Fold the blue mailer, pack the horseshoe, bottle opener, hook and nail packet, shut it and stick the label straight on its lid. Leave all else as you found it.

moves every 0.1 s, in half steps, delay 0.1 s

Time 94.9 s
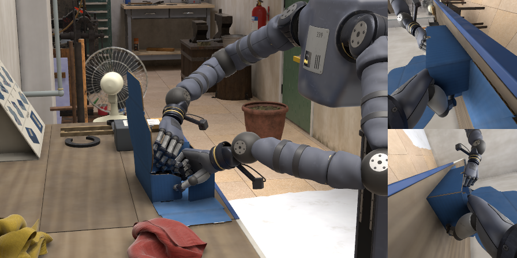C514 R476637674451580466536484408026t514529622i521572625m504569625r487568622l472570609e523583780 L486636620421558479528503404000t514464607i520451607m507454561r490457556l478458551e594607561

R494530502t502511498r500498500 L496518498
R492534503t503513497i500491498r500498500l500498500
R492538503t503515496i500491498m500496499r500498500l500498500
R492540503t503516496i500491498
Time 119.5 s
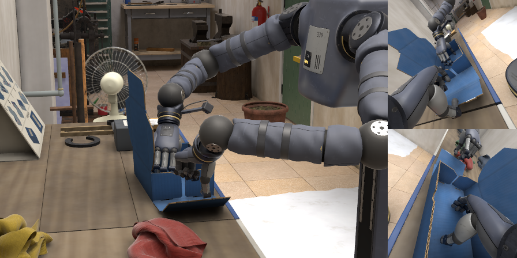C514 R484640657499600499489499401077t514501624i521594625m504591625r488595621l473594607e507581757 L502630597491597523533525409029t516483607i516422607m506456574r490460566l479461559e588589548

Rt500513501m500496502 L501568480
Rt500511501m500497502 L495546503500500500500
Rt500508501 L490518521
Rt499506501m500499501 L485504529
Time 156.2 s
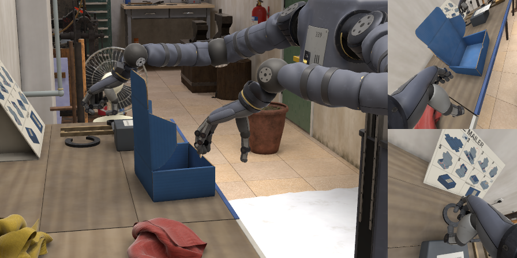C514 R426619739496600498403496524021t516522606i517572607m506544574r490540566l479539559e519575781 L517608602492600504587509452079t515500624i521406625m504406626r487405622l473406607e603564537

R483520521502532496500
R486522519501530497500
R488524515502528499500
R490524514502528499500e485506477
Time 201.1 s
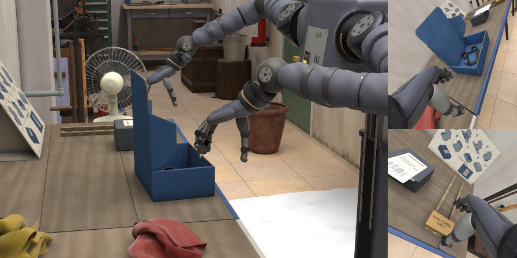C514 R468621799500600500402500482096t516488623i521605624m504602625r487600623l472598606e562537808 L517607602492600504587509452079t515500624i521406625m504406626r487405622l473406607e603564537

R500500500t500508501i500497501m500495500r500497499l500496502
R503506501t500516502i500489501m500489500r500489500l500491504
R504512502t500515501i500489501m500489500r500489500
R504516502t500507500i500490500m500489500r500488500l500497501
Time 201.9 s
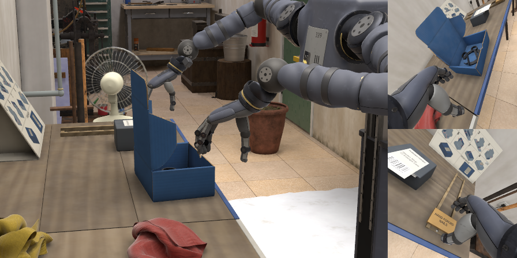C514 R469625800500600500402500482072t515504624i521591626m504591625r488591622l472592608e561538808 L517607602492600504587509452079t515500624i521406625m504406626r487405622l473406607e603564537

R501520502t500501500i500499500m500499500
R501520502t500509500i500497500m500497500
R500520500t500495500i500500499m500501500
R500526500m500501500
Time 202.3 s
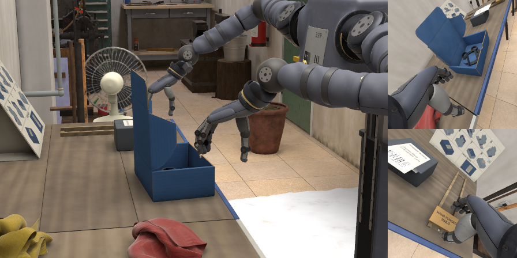C514 R469630800500600500402500482064t515509625i521588626m504588625r488589622l472591609e560540808 L517607602492600504587509452079t515500624i521406625m504406626r487405622l473406607e603564537

R501534502i500501500m500501500
R501532502
R502524499
R500512500
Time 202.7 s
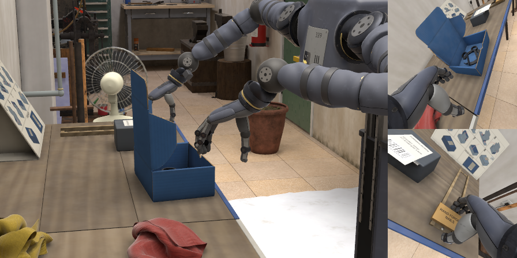C514 R469635800500600500402500482068t515505625i521588625m504588625r488589622l472591609e557543808 L517607602492600504587509452079t515500624i521406625m504406626r487405622l473406607e603564537

hold
hold
R499498498t500504500i500497500m500496500r500496500l500496501
R496498498t500505500i500496500m500495500l500495501
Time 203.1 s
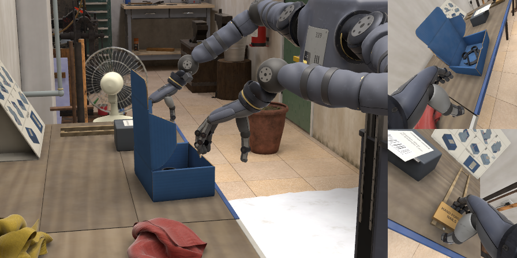C514 R469638800500600500402500482068t515505625i521588626m504588625r488589622l472591609e557544807 L517607602492600504587509452079t515500624i521406625m504406626r487405622l473406607e603564537

R496498498i500496500m500495500r500495500l500495500
Rt500504500i500496500m500495500r500495500l500496500
Rt500504500i500496500m500495500r500495500l500496500
Rt500504500i500496500m500495500r500495500l500496500
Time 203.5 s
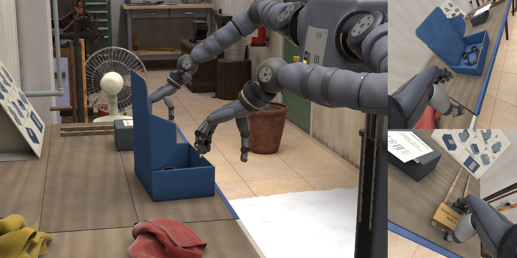C514 R468637800500600500402500482057t515510625i521583626m504582625r488583622l472584609e557544807 L517607602492600504587509452079t515500624i521406625m504406626r487405622l473406607e603564537

Rt500504500i500495500m500498500r500495500l500496500
Rt500504500i500495500m500501500r500495500l500496500
Rt500504500i500495500r500495500l500496500
Rt500499500i500498500r500495500l500496500
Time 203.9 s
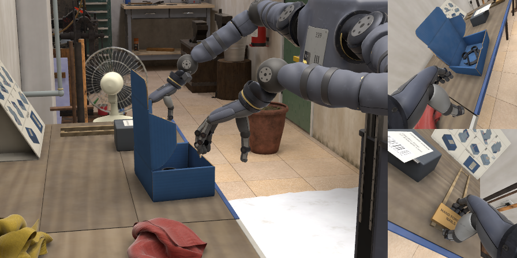C514 R468637800500600500402500482049t515515625i521578626m504580626r488577622l472579609e557544807 L517607602492600504587509452079t515500624i521406625m504406626r487405622l473406607e603564537

R499500498t500504500i500498500m500497500r500499500l500497500
R497502499t500509499i500496499m500496499r500499500
Rt500513498i500494499m500495499r500498499
Rr500497499
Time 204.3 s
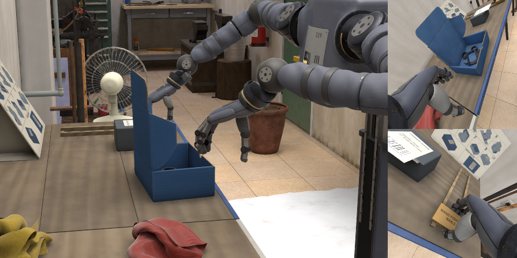C514 R468637800500600500402500482048t516515625i521577626m504578625r487576622l472576609e556544807 L517607602492600504587509452079t515500624i521406625m504406626r487405622l473406607e603564537

Rt500512499i500492499m500497500l500498500
Rm500497500
hold
R500500500t500512498i500493499
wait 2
R503490501
R503480501
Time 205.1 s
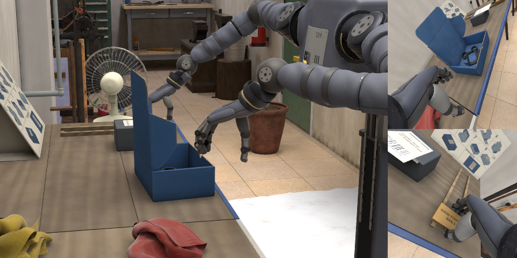C514 R468638800500600500402500482045t516516624i521576625m504576625r487575622l472574609e556544807 L517607602492600504587509452079t515500624i521406625m504406626r487405622l473406607e603564537

R501474502
R501476502
R500484500
hold
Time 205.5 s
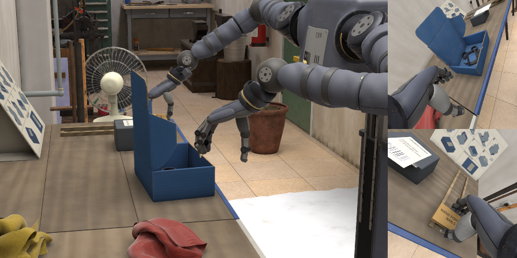C514 R468633800500600500402500482045t516516624i521576625m504576625r487575622l472574609e558542808 L517607602492600504587509452079t515500624i521406625m504406626r487405622l473406607e603564537

R500498500
hold
hold
R502490499e500492500 L502492499e500486500
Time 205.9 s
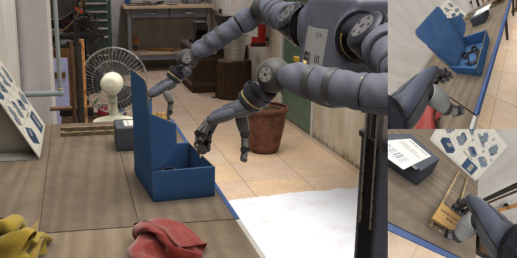C514 R468633800500600500402500482045t516516624i521576625m504576625r487575622l472574609e558542808 L517607602492600504587509452079t515500624i521406625m504406626r487405622l473406607e603564537

R502474499e500476500 L500476500e500470500
R500458500e500460500 L500460500e500458500
R500450500e500452500 L500450500e500452500
R502442499e503448501 L502442499e499450498
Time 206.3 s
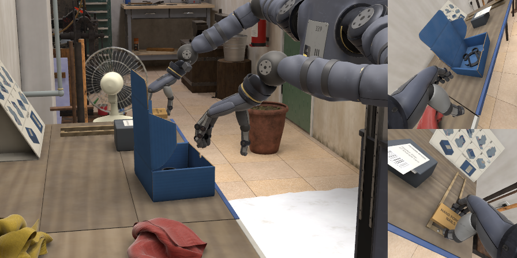C514 R468627800500600500402500482045t516516624i521576625m504576625r487575622l472574609e559537808 L517603602492600504587509452079t515500624i521406625m504406626r487405622l473406607e603558537

R502448499e503454501 L502450499e500456500
R500456500e500458500 L500456500e500458500
R500456500e500458500 L500456500e500456500
R500458500t499512498m500497499e500458500 L500458500e500456500
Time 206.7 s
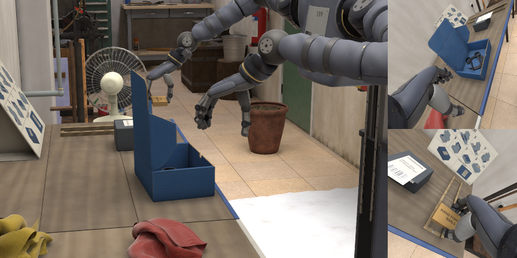C514 R468617800500600500402500482045t516516624i521576625m504576625r487575622l472574609e559527808 L517592602492600504587509452079t515500624i521406625m504406626r487405622l473406607e603548537

R500468500e496462501 L500470500e501460502
R500482500e494476499 L499484498e500474500
Le500492500
hold
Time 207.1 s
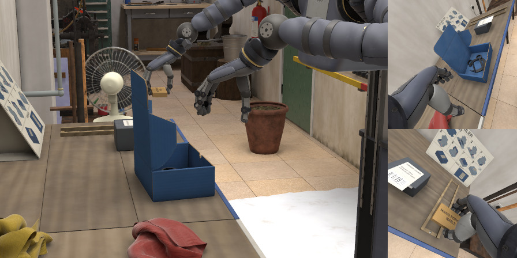C514 R468610800500600500402500482045t516516624i521576625m504576625r487575622l472574609e558519808 L517585602492600504587509452079t515500624i521406625m504406626r487405622l473406607e603540537

hold
hold
R507498478500494500500
R514498452500486500500
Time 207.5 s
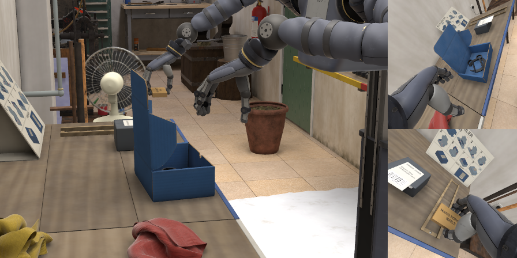C514 R468610800500600500402500482045t516516624i521576625m504576625r487575622l472574609e558519808 L516585602492600504587509452079t515500624i521406625m504406626r487405622l473406607e603541537

R524498427500480500500
R528498412500476500500 L502500499
R532498400500474500500
R532500395500472500500
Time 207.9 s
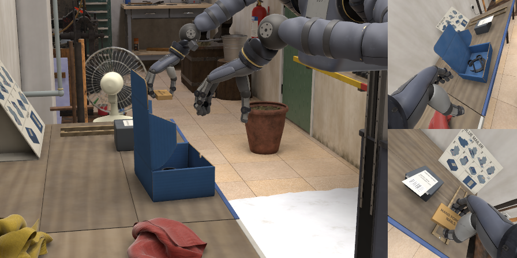C514 R472610786500600500405500469045t515516624i521576625m504576625r487575622l472574609e559518808 L517585602492600504587509452079t515500624i521406625m504406626r487405622l473406607e603541537

R530500399500474500500
R527502406499474498500
R526504409499474498500
R525504407500474500500
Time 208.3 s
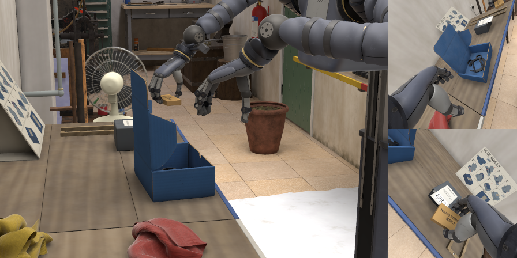C514 R478610765500600500413500451045t515516624i521576625m504576625r487575622l472574609e558519807 L517585602492600504587509452079t515500624i521406625m504406626r487405622l473406607e603540537

R526504404500476500500
R526504401500476500500 L500500500
R526504401498474501500
R525506403497474499500
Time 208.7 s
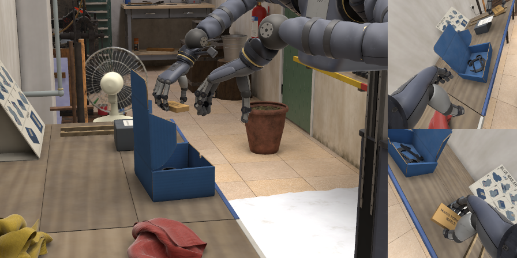C514 R484612744500600501424500435045t515516624i521576625m504576625r487575622l472574609e553525807 L517585602492600504587509452079t515500624i521406625m504406626r487405622l473406607e603541537

R526506404499474498500
R526504404500474500500
R527504403500474500500e454548473
R526504401500474500500e451550470
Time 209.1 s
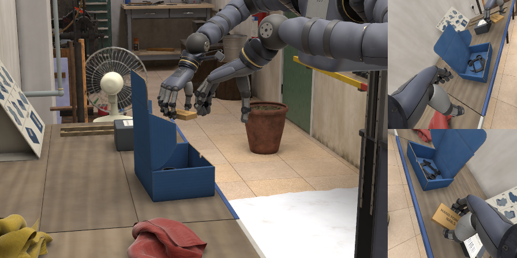C514 R489613724500600500438500422045t515516624i521576625m504576625r487575622l472574609e546535803 L517585602492600504587509452079t515500624i521406625m504406626r487405622l473406607e603541537

R522504402500474500500
R520506403500474500500
R513504403498476501500
R509504404498476501500
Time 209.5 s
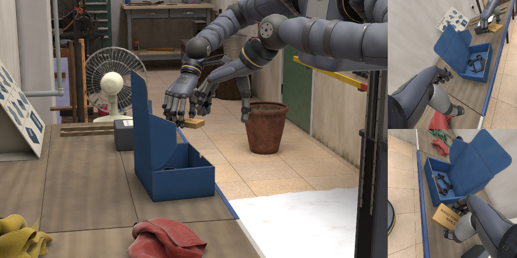C514 R493614703500600500454500411045t515516624i521576625m504576625r487575622l472574609e535547795 L517585602492600504587509452079t515500624i521406625m504406626r487405622l473406607e603541537

R501504403500478500500
R496506402500478500500
R489506402500480500500
R483504401500480500500
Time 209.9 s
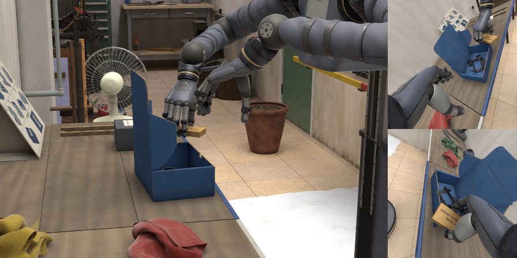C514 R494616682500600500470500405045t515516624i521576625m504576625r487575622l472574609e523559781 L517585602492600504587509452079t515500624i521406625m504406626r487405622l473406607e603540537

R479504402500482500500
R479506406498482501500e455514410
R480516418498484501500
R479526435498488501500
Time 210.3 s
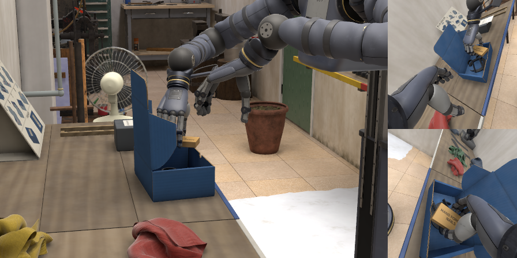C514 R489617661500600501484501401045t515516624i521576625m504576625r487575622l472574609e512565761 L517585602492600504587509452079t515500624i521406625m504406626r487405622l473406607e603540537

R482546462
R484558482500498500500
R490556495
R496544501
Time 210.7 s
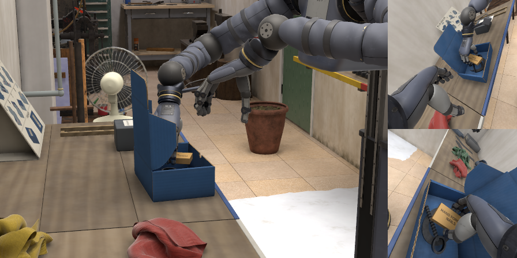C514 R485626651500600500490500401045t515516624i521576625m504576625r487575622l472574609e510568750 L517585602492600504587509452079t515500624i521406625m504406626r487405622l473406607e603540537

R498530501498500501500
R501520502
R500510500
hold
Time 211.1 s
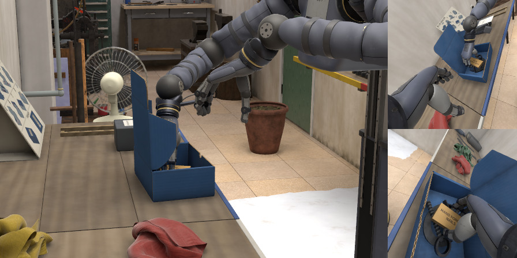C514 R484634651500600500490500401045t515516624i521576625m504576625r487575622l472574609e511571748 L517585602492600504587509452079t515500624i521406625m504406626r487405622l473406607e603540537

hold
Rt500509499i499495499r500499500
Rt500503500i500498500m500499500
Rt500499500i500501500m500501500r500501500l500501500
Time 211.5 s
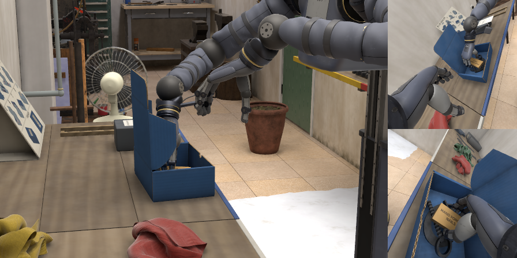C514 R484634651500600500490500401046t515515624i521576625m504576625r487575622l472574609e511572748 L517585602492600504587509452079t515500624i521406625m504406626r487405622l473406607e603540537

Rt500498500i500502500m500502500r500502500l500503500
Rt500497500i500504500m500504500r500504500l500504500
Rt500496500i500505500m500505500r500505500l500505500
Rt500493500i500510500m500508500r500510500l501510500
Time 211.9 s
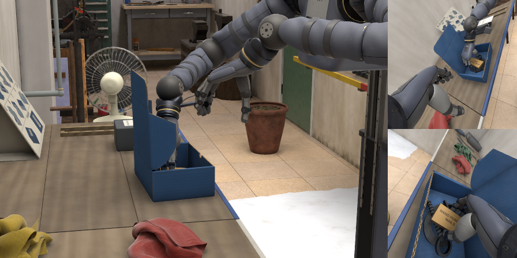C514 R484634651500600500490500401051t515512624i521578625m504579625r487578622l472577610e511572748 L517585602492600504587509452079t515500624i521406625m504406626r487405622l473406607e603540537

R500500500t500495500i500507500r500508500l501509500
hold
Rl500503500
Rl500503500
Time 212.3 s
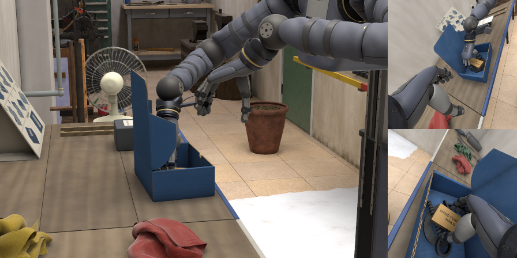C514 R484634651500600500490500401064t515507624i521586625m504586625r487587622l473587610e511572748 L517585602492600504587509452079t515500624i521406625m504406626r487405622l473406607e603540537

Rt500501500
hold
hold
R501494502
R507458503
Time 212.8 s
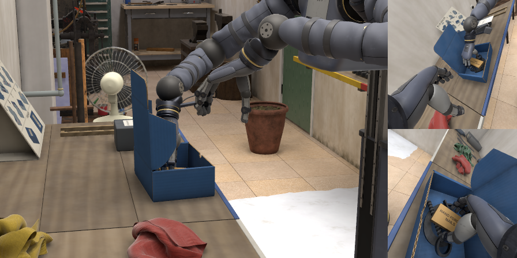C514 R484634651500600500490500401064t515507624i521586625m504586625r487587622l473588610e511572748 L517585602492600504587509452079t515500624i521406625m504406626r487405622l473406607e603540537

R513420506500502500500
R516412506495508503500
R516428506489514505500
R512446507486518507500
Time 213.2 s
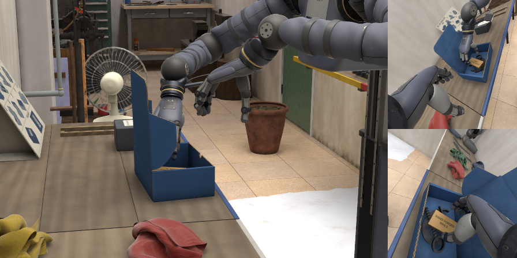C514 R487619652498600497486497401064t515507624i521586625m504586625r487587622l473588610e510568753 L517585602492600504587509452079t515500624i521406625m504406626r487405622l473406607e603540537

R509460506483520507500
R506466506481522508500
R506468506479524509500
R509468506479526511500
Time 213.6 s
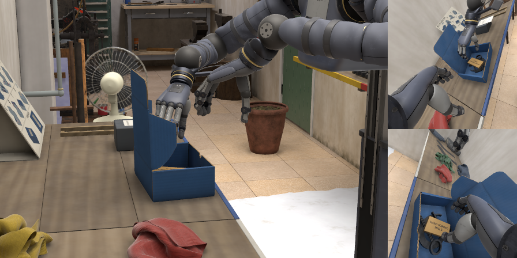C514 R488610653491598485471483406064t515507624i521586625m504586625r487587622l473588610e514569760 L517585602492600504587509452079t515500624i521406625m504406626r487405622l473406607e603540537

R509468506479526511500
R509468506478524510500e538528521
R509470506478524510500e540532514
R508470505479526511500e546538508
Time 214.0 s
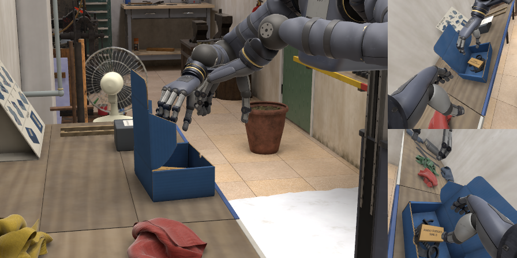C514 R489603653479594472457466417064t515507624i521586625m504586625r487587622l473588610e522574765 L517585602492600504587509452079t515500624i521406625m504406626r487405622l473406607e603540537

R508468505479526511500
R508468505479526509500
R508470505479526509500
R508476505482522509500
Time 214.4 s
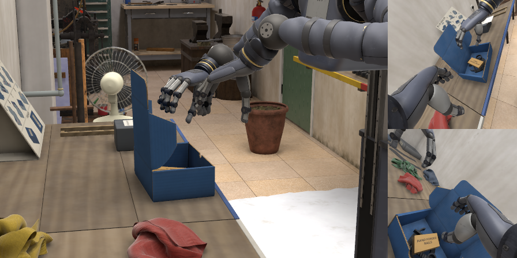C514 R491596654467587463445450433064t515507624i521586625m504586625r487587622l473588610e532583766 L517585602492600504587509452079t515500624i521406625m504406626r487405622l473406607e603540537

R507482503488516508500
R503490501493508504500
hold
R498500501
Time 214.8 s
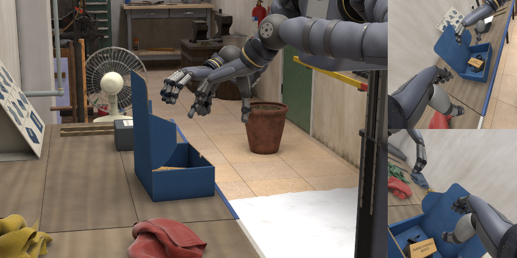C514 R491592654459582460441443443064t515507624i521586625m504586625r487587622l473588610e540589764 L517585602492600504587509452079t515500624i521406625m504406626r487405622l473406607e603540537

hold
Rt500496500i500504500m500504500r500504500l499505498
R497494499497504507500t500488500i500512500m500513500r500512500l500509497
R493484497492510513500t500481498i500519499m500520500r500518500l500513494
R491478494486516519500m500516500
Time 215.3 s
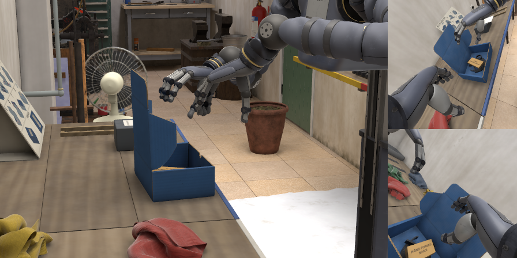C514 R491591654455580460442440445079t515500625i521594626m504594625r487595622l473592608e541590764 L517585602492600504587509452079t515500624i521406625m504406626r487405622l473406607e603540537

R492472491482518524500r500509500
R490472492481520526500t500497500l499507497e556540461
R490472492481520526500l498507497
R487472492483520525500
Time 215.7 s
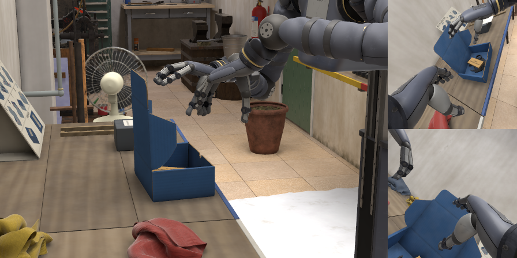C514 R488585653437565458447424461096t515488623i521606624m504606625r487607622l473600605e551597757 L517585602492600504587509452079t515500624i521406625m504406626r487405622l473406607e603540537

R483472492485520524500
R473474489484518523500
R463480484486514519500
R438490478492510513500e482506450
